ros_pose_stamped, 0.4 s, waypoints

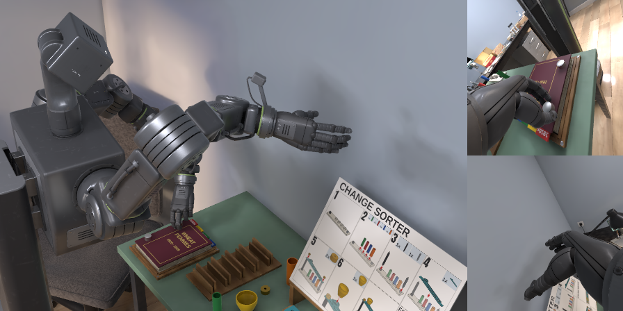R 508 -284 1395, 96 9 -27, 11 -99 5, 81, tips 13 -10 103, 18 89 104, 3 90 105, -11 90 102, -24 88 86. L 399 283 785, -1 1 -100, 59 81 0, 19, tips 16 -23 104, 20 -55 105, 5 -55 105, -8 -35 48, -18 -35 43. Base. Camera -261 -1368 2208, 38 74 -56, 89 -46 -2
right_pose: {position: {x: 0.5084, y: -0.2838, z: 1.3946}, orientation: {x: -0.796, y: -0.057, z: -0.603, w: 0.013}}
right_gripper: {position: 0.0806}
right_thumb: {thumb_x: 0.0125, thumb_y: -0.0104, thumb_z: 0.1033}
right_index: {index_x: 0.0178, index_y: 0.0890, index_z: 0.1043}
right_middle: {middle_x: 0.0033, middle_y: 0.0896, middle_z: 0.1053}
right_ring: {ring_x: -0.0106, ring_y: 0.0899, ring_z: 0.1022}
right_little: {little_x: -0.0236, little_y: 0.0878, little_z: 0.0858}
left_pose: {position: {x: 0.3988, y: 0.2834, z: 0.7854}, orientation: {x: -0.311, y: -0.950, z: -0.004, w: 0.005}}
left_gripper: {position: 0.0194}
left_thumb: {thumb_x: 0.0155, thumb_y: -0.0231, thumb_z: 0.1040}
left_index: {index_x: 0.0201, index_y: -0.0552, index_z: 0.1047}
left_middle: {middle_x: 0.0055, middle_y: -0.0550, middle_z: 0.1045}
left_ring: {ring_x: -0.0077, ring_y: -0.0347, ring_z: 0.0479}
left_little: {little_x: -0.0181, little_y: -0.0351, little_z: 0.0429}
base: {forward: 0.0000, left: 0.0000, turn_left: 0.000}

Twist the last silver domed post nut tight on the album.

right_pose: {position: {x: 0.5083, y: -0.2833, z: 1.3948}, orientation: {x: -0.796, y: -0.057, z: -0.603, w: 0.013}}
left_pose: {position: {x: 0.3994, y: 0.2847, z: 0.7856}, orientation: {x: 0.125, y: -0.992, z: 0.001, w: 0.002}}
left_gripper: {position: 0.0000}
left_thumb: {thumb_x: 0.0140, thumb_y: -0.0385, thumb_z: 0.0994}
left_index: {index_x: 0.0190, index_y: -0.0491, index_z: 0.1030}
left_middle: {middle_x: 0.0049, middle_y: -0.0483, middle_z: 0.1019}
left_ring: {ring_x: -0.0086, ring_y: -0.0340, ring_z: 0.0514}
left_little: {little_x: -0.0176, little_y: -0.0338, little_z: 0.0463}
base: {forward: -0.0001, left: 0.0001, turn_left: 0.000}
